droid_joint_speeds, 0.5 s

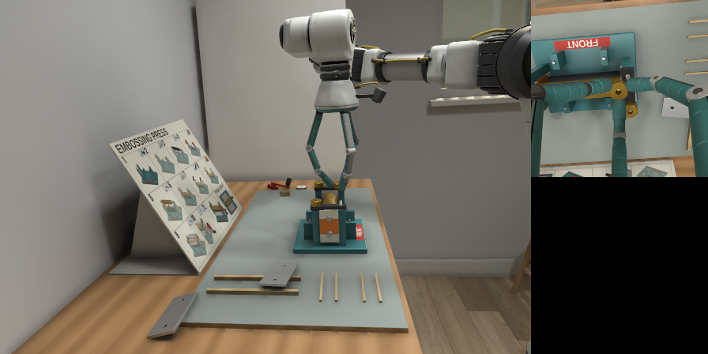R joints 97 55 -79 121 -83 101 -158, 405 -166 152, 0 0 -100, 70 71 0, 16, tips 0 -16 198, 12 7 199, -11 6 199. Torso joints 277. Base. Camera 556 721 379, -1 -97 -23, -100 2 -6

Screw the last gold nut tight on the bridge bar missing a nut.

[-0.04, -0.01, -0.02, 0.02, -0.06, -0.04, -0.06, 0.99, 0.000, 0.000, 0.000, 0.000, 0.000, 0.000, -0.002, -0.002, -0.001, 0.000, 0.000, 0.000, 0.000]
